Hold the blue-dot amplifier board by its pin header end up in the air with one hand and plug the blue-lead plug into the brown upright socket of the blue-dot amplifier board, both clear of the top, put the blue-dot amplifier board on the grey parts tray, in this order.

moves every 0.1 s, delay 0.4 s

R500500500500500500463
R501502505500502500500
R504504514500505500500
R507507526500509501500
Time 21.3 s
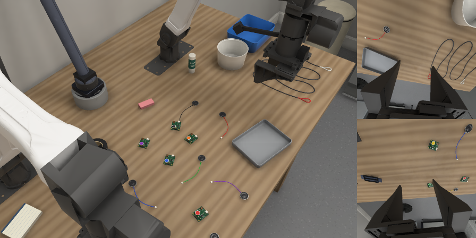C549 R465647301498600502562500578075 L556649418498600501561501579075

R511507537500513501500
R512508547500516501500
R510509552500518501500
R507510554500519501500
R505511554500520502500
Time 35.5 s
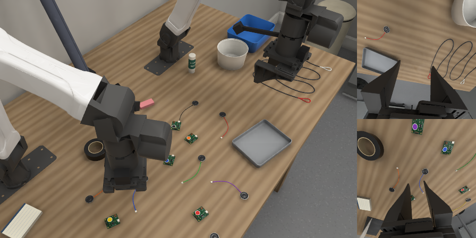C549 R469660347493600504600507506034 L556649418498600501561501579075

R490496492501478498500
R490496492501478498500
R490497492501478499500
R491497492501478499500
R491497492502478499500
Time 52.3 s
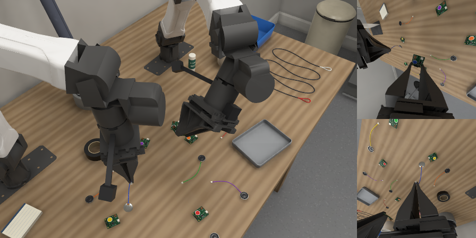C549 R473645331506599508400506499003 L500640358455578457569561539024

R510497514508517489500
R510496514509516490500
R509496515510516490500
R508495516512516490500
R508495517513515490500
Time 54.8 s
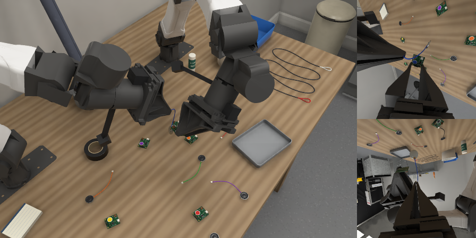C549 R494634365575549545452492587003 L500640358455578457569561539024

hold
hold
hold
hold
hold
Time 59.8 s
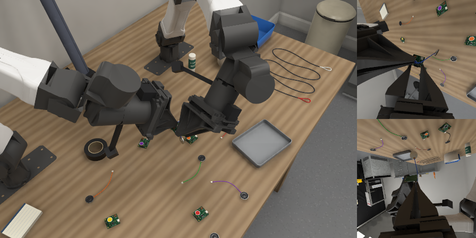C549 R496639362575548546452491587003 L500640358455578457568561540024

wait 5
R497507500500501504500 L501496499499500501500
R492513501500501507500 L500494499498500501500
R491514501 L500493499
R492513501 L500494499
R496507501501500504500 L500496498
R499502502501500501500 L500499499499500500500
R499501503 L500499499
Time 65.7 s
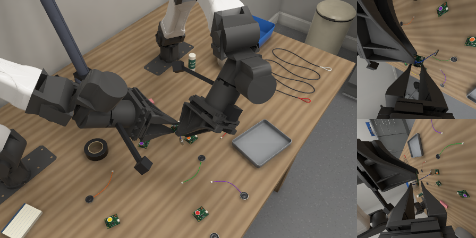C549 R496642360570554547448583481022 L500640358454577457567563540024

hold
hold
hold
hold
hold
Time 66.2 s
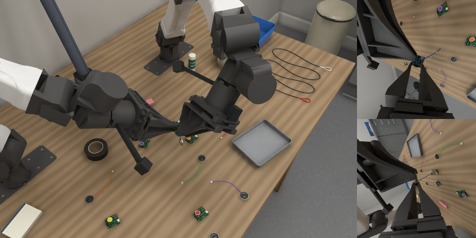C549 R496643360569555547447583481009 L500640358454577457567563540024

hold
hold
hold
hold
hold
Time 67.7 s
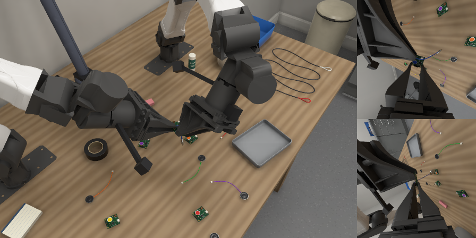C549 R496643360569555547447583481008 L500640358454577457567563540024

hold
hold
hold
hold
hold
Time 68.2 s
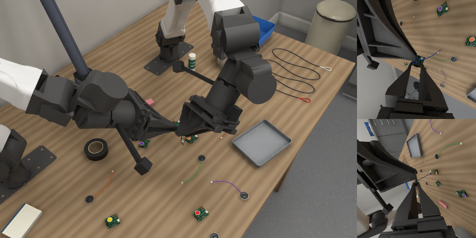C549 R496643360569555547447583481008 L500640358454577457567563540024

hold
hold
hold
hold
hold
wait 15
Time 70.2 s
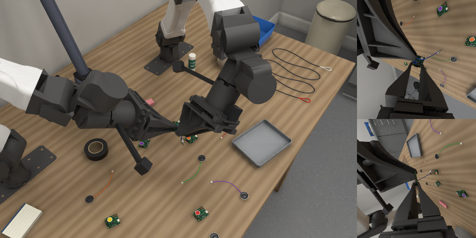C549 R496643360569555547447583481008 L500640358454577457567563540024

hold
hold
hold
hold
hold
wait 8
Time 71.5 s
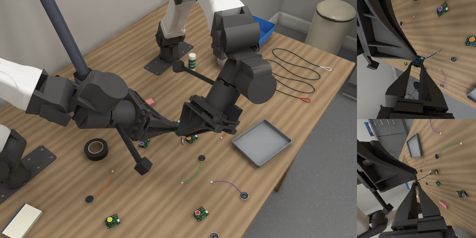C549 R496643360569555547447583481008 L500640358454577457567563540024

hold
hold
hold
hold
hold
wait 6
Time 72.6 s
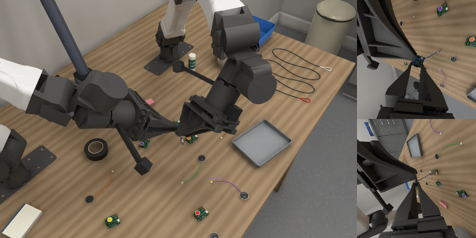C549 R496643360569555547447583481008 L500640358454577457567563540024

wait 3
R503495501500500498510
hold
hold
R503496500
R501495499
R495491496
R487486489
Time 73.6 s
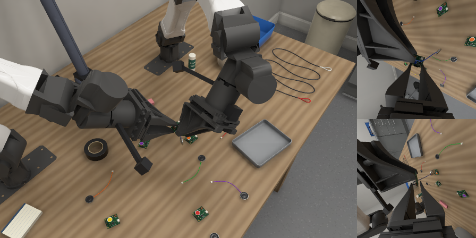C549 R496643360569555547447583481018 L500640358454577457567563540024

R478479478500501499500
R474477467500505499500 L502499498
R477481455500510499500 L511501499499499497500
R484489449500514499500 L523503499499498494500
R489496452500514500500 L538507502500497489500
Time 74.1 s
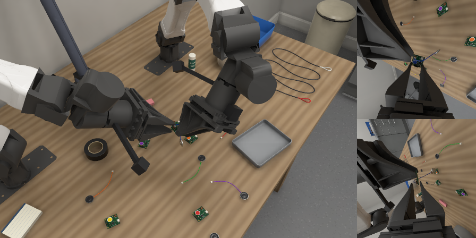C549 R493640357570554547448583481018 L500640358454577457567563540024

R492499464500512500500 L548509505501496487500
R494499475500508500500 L556509510502496485500
R496500483500506499500 L561508513503496484500
R497500490 L561506516504496484500
L558505518505497485500
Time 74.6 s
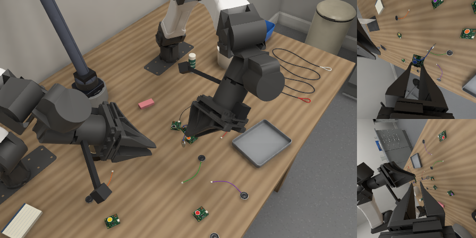C549 R485635336577554533446583491018 L510642358463581455571556542024

L557504522506497486500
L555505525508497487500
L551512526511497490500
L541524521514498494500
L520539509514499500500
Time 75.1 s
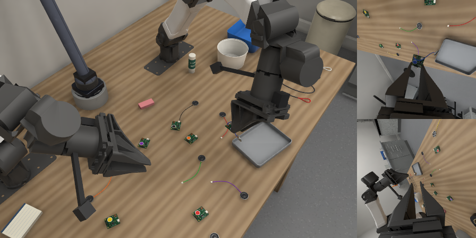C549 R484635330580553528446584494018 L535644364485589458579537549024

L501548499513500504500
L491544493
L489534489504500502500
L491522490
L493517492
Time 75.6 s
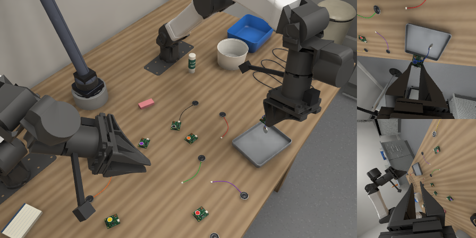C549 R484635330580553528446584495018 L554655374497597476581516556024

L494512497
hold
L499505501501500500500
hold
L498504500
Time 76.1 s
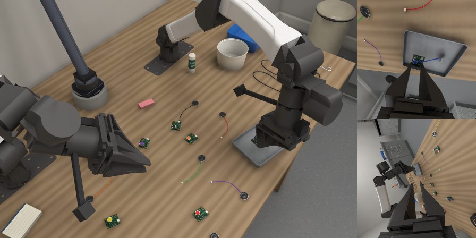C549 R484635330580553527446584495018 L550667370494598480581516557024

hold
hold
hold
hold
hold
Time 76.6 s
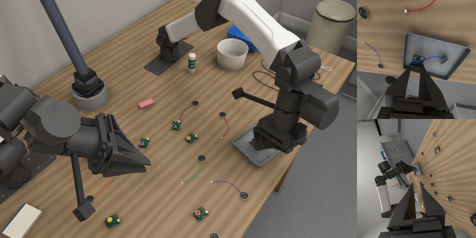C549 R484635330580553527446584495018 L550668370494598481581516557024

hold
hold
hold
hold
hold
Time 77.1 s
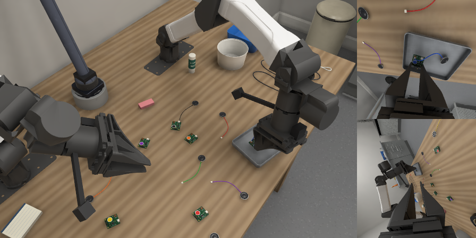C549 R484635330580553527446584495018 L550668370494598481581516557024

hold
hold
hold
hold
hold
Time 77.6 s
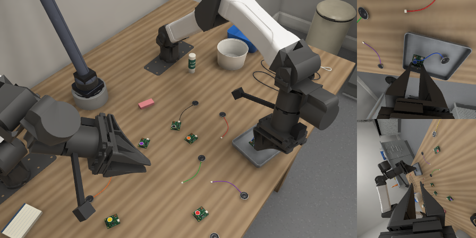C549 R484635330580553527446584495018 L550668370494598481581516557024

hold
L500502500
L500507500
L499512500
L499513500
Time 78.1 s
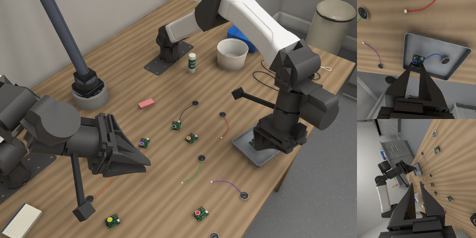C549 R484635330580553527446584495018 L550668370494598481581516557024

L499511500
L500507501501499499500
L499505501
hold
hold
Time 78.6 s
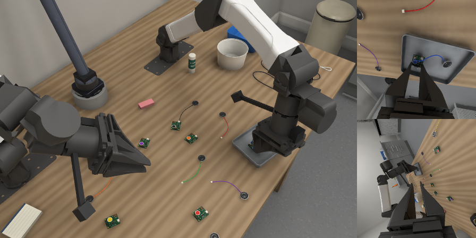C549 R484635330580553527446584495018 L550671370494598481581516557024

L500502500501500500510
L500500500500500500507
L500500499
L499499499
L501490500
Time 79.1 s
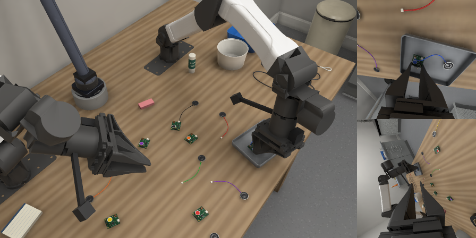C549 R484635330580553527446584495018 L550672370495598481580515557024

L500480499500500500514
L499467502
L496460506
L494461510
L494465510
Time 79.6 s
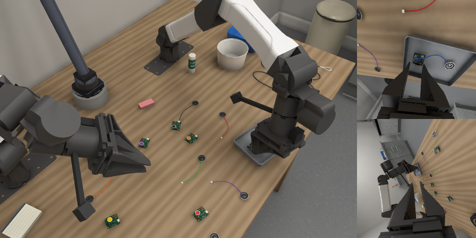C549 R484635330580553527446584495018 L550670370494598481580516558031

L495472507
L497479504499500499500
L500487503
L501492502
hold
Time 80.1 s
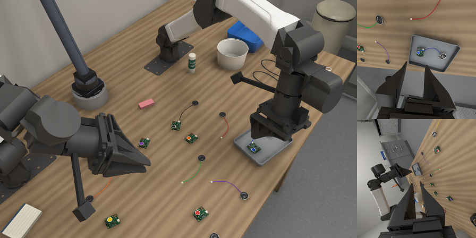C549 R484635330580553527446584495018 L548655373494598482580516558045

hold
hold
hold
hold
hold
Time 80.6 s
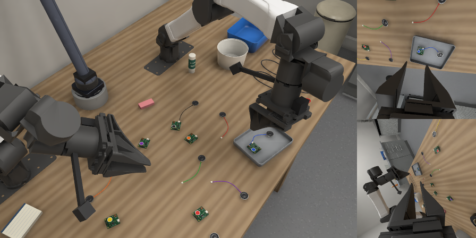C549 R484635330580553527446584495018 L547651374494598482580516558045

hold
hold
hold
hold
hold
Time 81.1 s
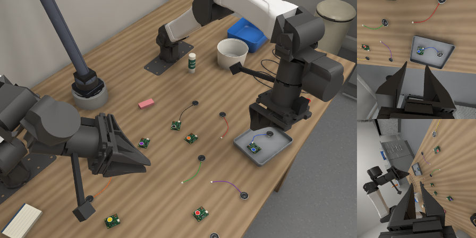C549 R484635330580553527446584495018 L547651374494598482580516558045

hold
hold
hold
hold
hold
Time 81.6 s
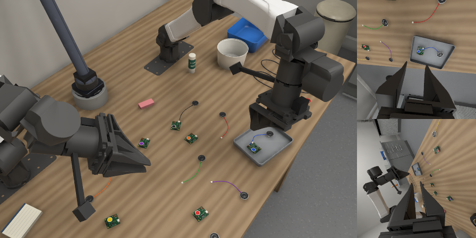C549 R484635330580553527446584495018 L547651374494598482580516558045

done
